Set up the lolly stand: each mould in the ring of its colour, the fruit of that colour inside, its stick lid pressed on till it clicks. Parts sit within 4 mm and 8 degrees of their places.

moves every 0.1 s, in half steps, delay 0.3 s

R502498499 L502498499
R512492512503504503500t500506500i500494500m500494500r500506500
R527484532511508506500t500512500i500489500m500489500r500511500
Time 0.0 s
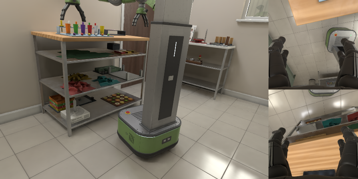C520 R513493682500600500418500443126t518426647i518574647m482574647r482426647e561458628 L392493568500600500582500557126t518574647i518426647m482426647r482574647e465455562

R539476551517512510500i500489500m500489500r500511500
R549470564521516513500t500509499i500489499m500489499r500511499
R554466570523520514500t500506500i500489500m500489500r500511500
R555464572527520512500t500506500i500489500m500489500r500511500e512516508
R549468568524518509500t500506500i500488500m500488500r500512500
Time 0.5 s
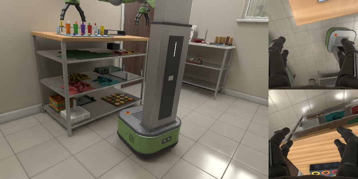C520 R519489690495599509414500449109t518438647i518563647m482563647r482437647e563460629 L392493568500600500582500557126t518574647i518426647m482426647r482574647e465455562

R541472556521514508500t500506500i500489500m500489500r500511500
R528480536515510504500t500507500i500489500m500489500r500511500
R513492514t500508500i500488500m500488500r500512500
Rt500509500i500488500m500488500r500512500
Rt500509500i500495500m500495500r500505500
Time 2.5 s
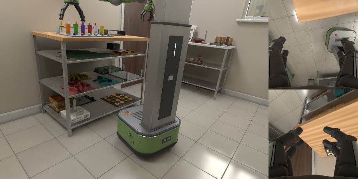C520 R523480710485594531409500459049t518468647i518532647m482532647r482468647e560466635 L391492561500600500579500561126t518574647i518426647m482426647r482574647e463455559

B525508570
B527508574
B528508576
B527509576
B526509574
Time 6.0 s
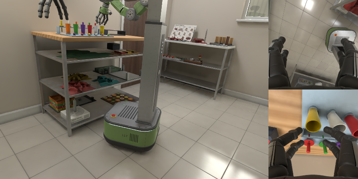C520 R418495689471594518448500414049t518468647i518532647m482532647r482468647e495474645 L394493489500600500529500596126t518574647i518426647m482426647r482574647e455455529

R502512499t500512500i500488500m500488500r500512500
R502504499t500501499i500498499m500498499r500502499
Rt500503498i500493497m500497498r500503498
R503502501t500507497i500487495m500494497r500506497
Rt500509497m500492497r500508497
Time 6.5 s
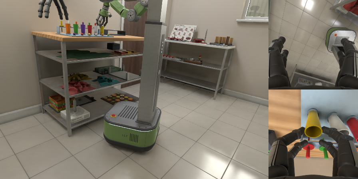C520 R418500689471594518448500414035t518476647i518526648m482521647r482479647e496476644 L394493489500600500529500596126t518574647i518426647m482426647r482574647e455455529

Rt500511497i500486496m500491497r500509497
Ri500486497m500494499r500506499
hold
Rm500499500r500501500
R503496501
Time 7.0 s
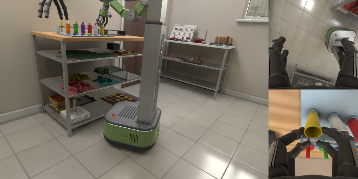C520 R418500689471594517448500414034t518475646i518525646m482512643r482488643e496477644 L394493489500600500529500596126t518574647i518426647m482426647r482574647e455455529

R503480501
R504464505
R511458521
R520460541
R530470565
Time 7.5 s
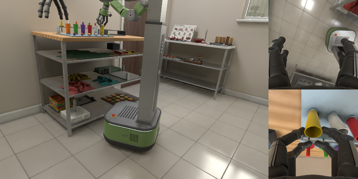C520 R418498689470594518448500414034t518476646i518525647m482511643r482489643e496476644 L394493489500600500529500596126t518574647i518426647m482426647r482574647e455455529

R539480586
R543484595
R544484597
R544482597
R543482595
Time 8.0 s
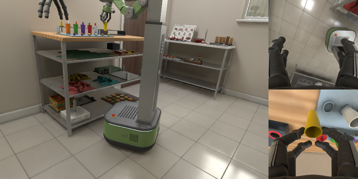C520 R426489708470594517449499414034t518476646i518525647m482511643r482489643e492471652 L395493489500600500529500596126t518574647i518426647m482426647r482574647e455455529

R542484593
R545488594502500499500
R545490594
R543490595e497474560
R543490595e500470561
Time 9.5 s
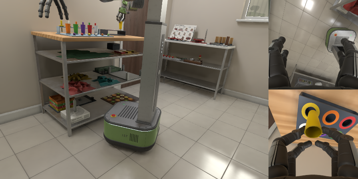C520 R456485778471594516449499414034t518476646i518525647m482511643r482489643e492451696 L395493489500600500529500596126t518574647i518426647m482426647r482574647e455455529

hold
hold
hold
R500498496
hold
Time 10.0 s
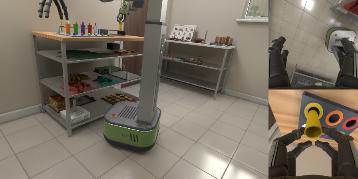C520 R457487779471594517449500414034t518476646i518525647m482511643r482489643e492451697 L395493489500600500529500596126t518574647i518426647m482426647r482574647e455455529

hold
hold
R503514497
R502532495
R502544495
R501546497
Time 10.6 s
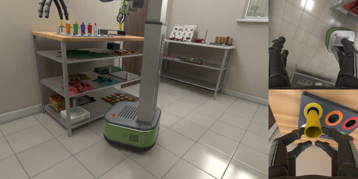C520 R457488779471594517449500414034t518476646i518525647m482511643r482489643e492452696 L395493489500600500529500596126t518574647i518426647m482426647r482574647e455455529

R502540499
R501530497
R501516497
hold
Ri500485495
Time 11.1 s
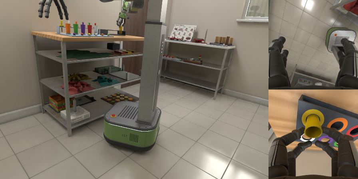C520 R457498779471594517449500414034t518476646i518525647m482511643r482489643e493456695 L395493489500600500529500596126t518574647i518426647m482426647r482574647e455455529

hold
hold
hold
R502500499t500505499i500492498
Rt500501500i500500501
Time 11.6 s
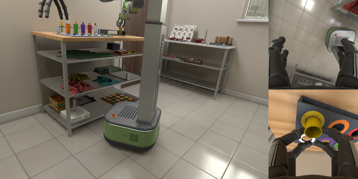C520 R457500779471594517449500414033t518475646i518525646m482511643r482489643e493457694 L395493489500600500529500596126t518574647i518426647m482426647r482574647e455455529

R503500497t500499500i500501500m500501500r500499500
Rt500499500i500502500m500502500r500498500
Rt500498499i500502499m500503500r500497500
R502494499t500497499i500503499m500504500r500496500
R502476499t500492500i500507500m500515502r500485502
R500456496t500494500i500505500m500516503r500484503
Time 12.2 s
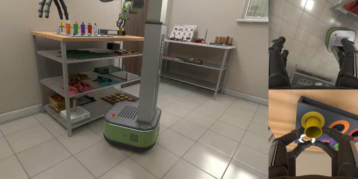C520 R457500779471594517449500414037t518474647i518527647m482512643r482488643e493457694 L395493489500600500529500596126t518574647i518426647m482426647r482574647e455455529

R492450482t500497500i500503500m500515503r500485503
R482456462
R470472435t500501500m500505501
R460486413r500498501
R453494400t500500501
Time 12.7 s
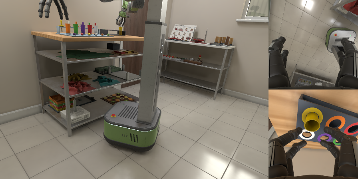C520 R456493777471594518449500414050t518467646i518533646m482527645r482472645e493455694 L395493489500600500529500596126t518574647i518426647m482426647r482574647e455455529

R450498399
R450502399r500499500
R452502399
R452502399
R452502399
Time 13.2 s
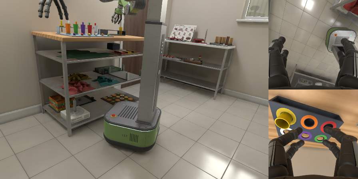C520 R445489755471594518448501414049t518467647i518533646m482532646r482468647e490462679 L395493489500600500529500596126t518574647i518426647m482426647r482574647e455455529

R450502399
R451502401
R453502400
R453500400e503506455
R453500400e501504461
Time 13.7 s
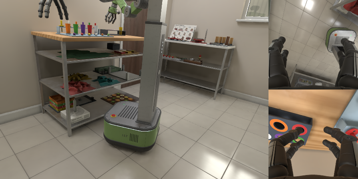C520 R431490726471594518448501414049t518467647i518533646m482532646r482467647e489469659 L395493489500600500529500596126t518574647i518426647m482426647r482574647e455455529

R453502400e498506466
R452502403e496506471
R452500403e493504475
R455502406e492502477
R459510413
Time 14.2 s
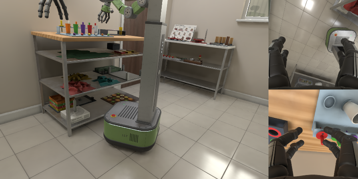C520 R419490701471594518448501414049t518467647i518533646m482532646r482467647e490471650 L395493489500600500529500596126t518574647i518426647m482426647r482574647e455455529

R470518435
R483524460
R493516483
hold
hold
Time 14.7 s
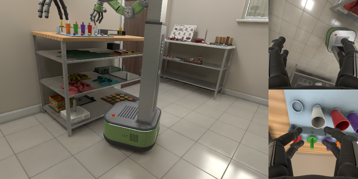C520 R407493677471594518449501414049t518467647i518533646m482532646r482467647e488473644 L394493489500600500529500596126t518574647i518426647m482426647r482574647e455455529

hold
hold
hold
R503500503
hold
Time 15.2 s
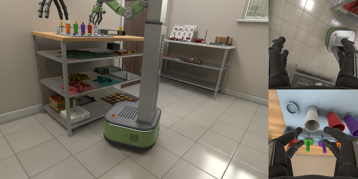C520 R406494676471594517449500414049t518467647i518533646m482532646r482467647e488473644 L394493489500600500529500596126t518574647i518426647m482426647r482574647e455455529

R503500503
hold
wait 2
R503518501t500506500i500495500m500495500r500506500
R503536501t500512500i500489500m500489500r500511500
R503530501t500513500i500489500m500488500r500512500
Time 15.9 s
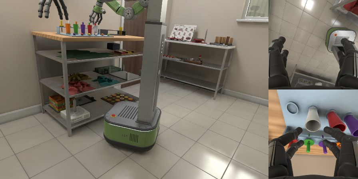C520 R406495676471594517449500414049t518467647i518533646m482532646r482467647e489473644 L394493489500600500529500596126t518574647i518426647m482426647r482574647e455455529

R503514501t500508500i500489500m500489500r500512500
Rt500502498i500497499m500499499r500502499
Rt500505497i500491497m500497498r500504498
R502502499t500509496i500486495m500494497r500507496
Rt500510497m500492497
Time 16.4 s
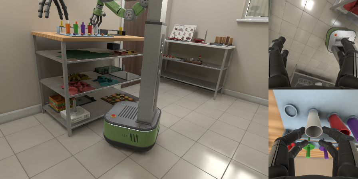C520 R406500676471594518449500414035t518476648i518527647m482520646r482480647e490476644 L395493489500600500529500596126t518574647i518426647m482426647r482574647e455455529

Rt500511497i500486496m500493498r500507498
hold
Rr500502500
hold
R503496501
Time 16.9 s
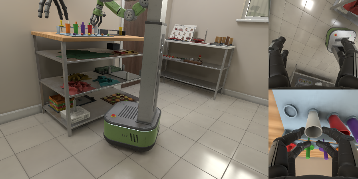C520 R406500676471594517449500414034t518476646i518526646m482513643r482488643e490476643 L394493489500600500529500596126t518574647i518426647m482426647r482574647e455455529

R503480501
R503462507
R508458525500502500500
R518462547500504500500
R527472573500508500500
R533480592500510500500
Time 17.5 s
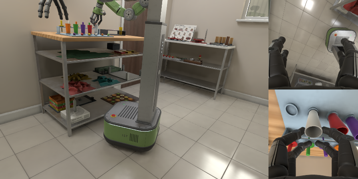C520 R407496677471594517449500414034t518476646i518526646m482512643r482489643e489474644 L394493489500600500529500596126t518574647i518426647m482426647r482574647e455455529

R535486602500510500500
R536486604502510499500
R535486602502510499500
R534486601502510499500
R535486602501510502500
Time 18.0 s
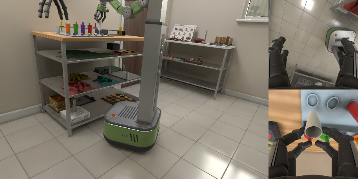C520 R413490697472594519443499418034t518476646i518526646m482512643r482489643e487470650 L395493489500600500529500596126t518574647i518426647m482426647r482574647e455455529

R535486602501510502500
R537488602502510499500
R536492600502510499500e492478551
R534492601502510499500e493476555
R534492601502510499500e492476558
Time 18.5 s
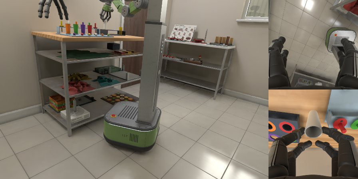C520 R422486724473594521436499423034t518476646i518526646m482512643r482489643e484467663 L394493489500600500529500596126t518574647i518426647m482426647r482574647e455455529

R534494601503510501500e496476561
R534492601503510501500
R534492601503512501500
R534492601502512499500
R534492601502510499500
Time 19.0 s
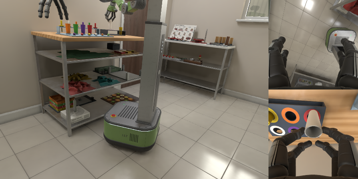C520 R431485752476594523430500429034t518476646i518526646m482512643r482489643e482460679 L395493489500600500529500596126t518574647i518426647m482426647r482574647e455455529

R534492601503510501500
R533498597503510501500
R530504590503508501500
R521512565503506501500
R513518540503506501500
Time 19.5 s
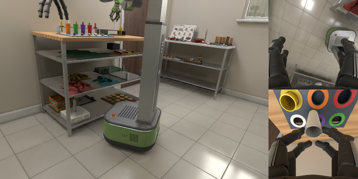C520 R440483780479594525423500436034t518476646i518526646m482512643r482489643e482450697 L395493489500600500529500596126t518574647i518426647m482426647r482574647e455455529

R507514517
hold
hold
R498498496
R498502496
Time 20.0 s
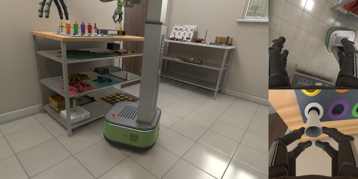C520 R445487796480594527420500440033t518476646i518526646m482512643r482489643e483442707 L395493489500600500529500596126t518574647i518426647m482426647r482574647e455455529

R498516494
R499532492
R499542494
R500546496
R500540496
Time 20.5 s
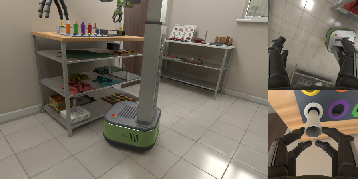C520 R445488795480594528420500441033t518476646i518526646m482512643r482489643e483443706 L395493489500600500529500596126t518574647i518426647m482426647r482574647e455455529

R501532497
R501514497
hold
hold
R501498497
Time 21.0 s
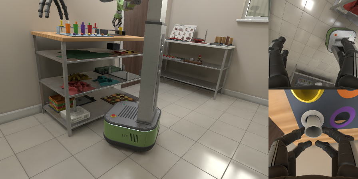C520 R444500795480594527420500441033t518476646i518526646m482512643r482489643e483448705 L395493489500600500529500596126t518574647i518426647m482426647r482574647e455455529

Rt500508498i500489497
R501500497t500503499i500496499
Rt500499500i500501500m500501500r500499500
R501500497t500499500i500501500m500502500r500498500
Rt500498500i500502500m500503500r500497500
Rt500498500i500502500m500503500r500497500
